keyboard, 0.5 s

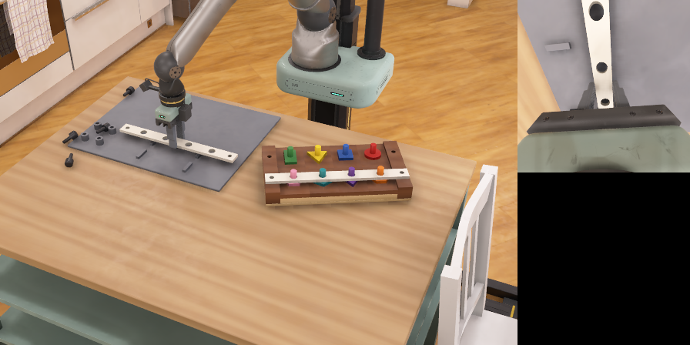R -237 1062 1562, 0 100 0, 43 0 90, 31. Camera 1098, -1 60 80, 100 1 0

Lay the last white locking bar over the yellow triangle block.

> d48 r52 s11 q3 x31
